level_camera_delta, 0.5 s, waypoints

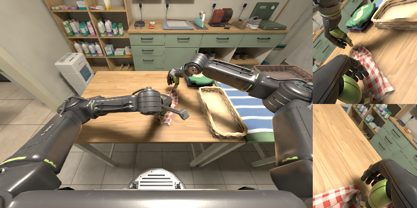R 94 409 489, -5 100 4, -46 -6 89, 30, tips 15 24 124, 21 70 125, 4 70 125, -13 70 122, -28 72 109. L 41 417 293, 2 100 5, -42 5 -91, 33, tips 15 -23 124, 21 -71 126, 4 -71 125, -13 -72 122, -28 -74 109. Base. Head 0 50. Camera 478, 0 77 64, 100 0 0

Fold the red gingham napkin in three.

R503504492499535499503t500498500i500501500m500502500r500501500l500501500 L501506501500503500501t500501500i500500499m500500500r500500500l500500500 B500500500
